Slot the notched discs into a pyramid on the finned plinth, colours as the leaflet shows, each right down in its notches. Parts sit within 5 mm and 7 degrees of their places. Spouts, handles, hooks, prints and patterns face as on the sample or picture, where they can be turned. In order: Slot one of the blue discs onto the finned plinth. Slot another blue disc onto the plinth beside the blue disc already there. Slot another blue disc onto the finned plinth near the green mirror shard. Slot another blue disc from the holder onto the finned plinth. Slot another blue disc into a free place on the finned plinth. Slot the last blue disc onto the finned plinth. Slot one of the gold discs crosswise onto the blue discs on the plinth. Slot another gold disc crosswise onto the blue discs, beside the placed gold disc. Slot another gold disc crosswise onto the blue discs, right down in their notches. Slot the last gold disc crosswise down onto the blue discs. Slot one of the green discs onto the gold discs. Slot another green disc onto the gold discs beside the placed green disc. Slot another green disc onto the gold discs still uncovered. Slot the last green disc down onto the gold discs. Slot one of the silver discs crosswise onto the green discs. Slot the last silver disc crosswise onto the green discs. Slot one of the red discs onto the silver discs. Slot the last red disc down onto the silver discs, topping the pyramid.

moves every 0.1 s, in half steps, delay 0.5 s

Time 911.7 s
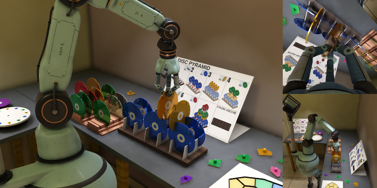C523 R525616529503600506427498568000t500493645i504505644m494505645e446520505

hold
hold
hold
hold
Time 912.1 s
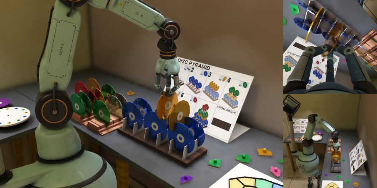C523 R526617529503600506427498568000t500493645i504505644m495505645e446520505

hold
hold
hold
hold
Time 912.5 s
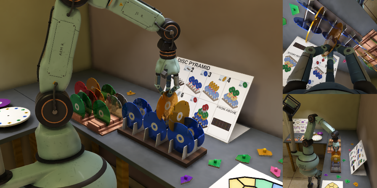C523 R525617529503600506427498568000t500493645i504505644m495505645e446520505

hold
hold
hold
R494510495502500502500
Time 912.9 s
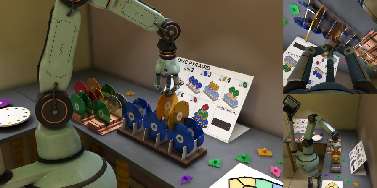C523 R525617529503600506427498568000t500493645i504505644m495505645e446520505

R489508491
R487506487
R487506489500500502500
R489510491
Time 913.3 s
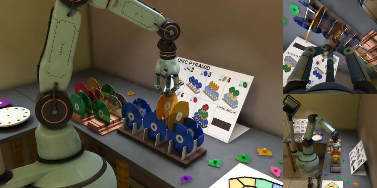C523 R525617529503600506427498568000t500493645i504505644m495505645e446520505

R494514495
R496516496
R496520496500500502500
R498524498
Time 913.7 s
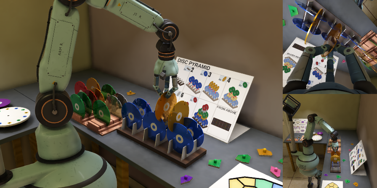C523 R523617527502600507427497569000t500492645i505505644m495505645e444520504

R498526498
R498526498
R498528500
hold
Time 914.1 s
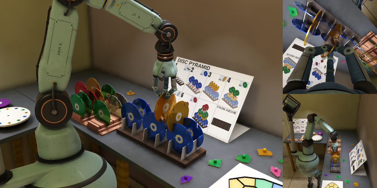C523 R523618526503600507427497569000t500493645i504506644m495505645e444520504

hold
hold
R498524498
R498522496
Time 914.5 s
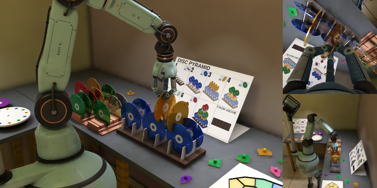C523 R523618526503600507427497569000t500494644i504506644m495505645e444520504

R496522496
R496522494
R496524494
hold
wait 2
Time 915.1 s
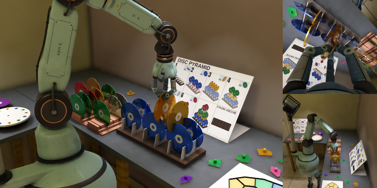C523 R522619526503600507427497568000t500494644i504506644m495506645e444520504

hold
R498514500t500509495i489491492m513491491
R500506500t500501500i499500500m501500500
R500502500t500498500i502501500m498501500
